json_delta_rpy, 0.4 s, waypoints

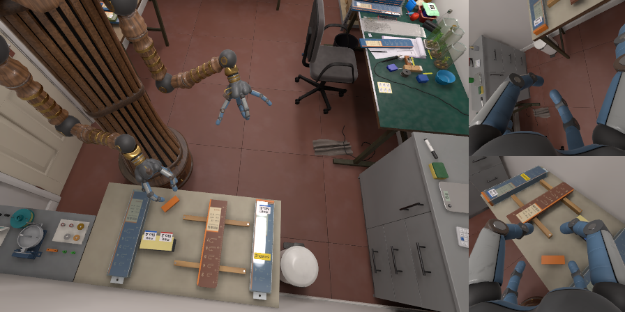R 664 -8 206, 77 12 -63, -33 -77 -55, 120, tips 0 -50 179, 50 0 179, 0 90 179, -90 0 179. L 563 517 280, 66 -7 -75, -20 -98 -8, 195, tips 0 147 156, 22 0 179, 0 -139 162, -22 0 179. Base. Camera 1103 72 1262, -35 25 -90, 57 82 0

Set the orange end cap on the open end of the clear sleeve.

{"right": {"position": {"x": 0.4, "y": 0.2, "z": -0.3}, "rotation": {"roll": -0.1, "pitch": 0.0, "yaw": 0.0}, "thumb": {"thumb_x": 0.0, "thumb_y": -0.2, "thumb_z": 0.0}, "index": {"index_x": -0.2, "index_y": 0.0, "index_z": -0.1}, "middle": {"middle_x": 0.0, "middle_y": -0.2, "middle_z": -0.2}, "ring": {"ring_x": 0.7, "ring_y": 0.0, "ring_z": 0.0}}, "left": {"position": {"x": 0.5, "y": 0.2, "z": -0.3}, "rotation": {"roll": -0.1, "pitch": 0.1, "yaw": 0.0}, "thumb": {"thumb_x": 0.0, "thumb_y": 0.1, "thumb_z": -0.1}, "index": {"index_x": 0.1, "index_y": 0.0, "index_z": -0.2}, "middle": {"middle_x": 0.0, "middle_y": 0.2, "middle_z": 0.2}, "ring": {"ring_x": -0.4, "ring_y": 0.0, "ring_z": -0.2}}, "base": {"forward": -0.7, "left": -34.3, "turn_left": 1.3}}
